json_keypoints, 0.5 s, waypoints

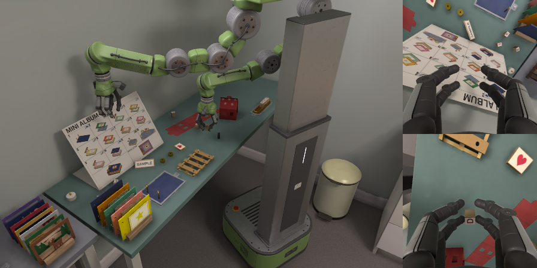R 228 285 84, 1 1 -100, 68 74 1, 17, tips 18 -17 147, 18 17 146, -18 17 147, -18 -18 147. L 289 731 289, 0 0 -100, -70 72 0, 39, tips 18 28 147, 18 -28 147, -18 -28 147, -18 28 147. Base. Camera -874 966 925, 71 -42 -56, -52 -85 -2
{"right": {"points": [227.1, 284.2, 203.8, 215.4, 271.8, 83.6, 240.6, 299.1, 84.1], "thumb": [18.4, -16.7, 146.7], "index": [18.4, 16.5, 146.2], "middle": [-18.4, 17.5, 146.9], "ring": [-18.4, -17.5, 147.0]}, "left": {"points": [288.5, 731.3, 408.8, 268.0, 752.1, 288.6, 309.3, 709.6, 288.9], "thumb": [18.4, 27.6, 146.8], "index": [18.4, -27.6, 146.8], "middle": [-18.4, -27.5, 147.0], "ring": [-18.4, 27.5, 146.5]}, "base": [0.0, 0.0, 0.000]}

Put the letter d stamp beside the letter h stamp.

{"right": {"points": [229.9, 141.4, 204.2, 215.7, 129.7, 84.2, 244.6, 153.6, 84.3], "thumb": [18.4, -16.5, 146.7], "index": [18.4, 16.8, 146.3], "middle": [-18.4, 13.5, 145.0], "ring": [-18.4, -12.5, 144.9]}, "left": {"points": [288.3, 729.8, 409.8, 267.8, 750.7, 289.7, 309.2, 708.2, 289.9], "thumb": [18.4, 27.0, 146.7], "index": [18.4, -27.7, 146.8], "middle": [-18.4, -27.6, 147.0], "ring": [-18.4, 27.6, 146.5]}, "base": [-0.1, -0.1, 0.000]}
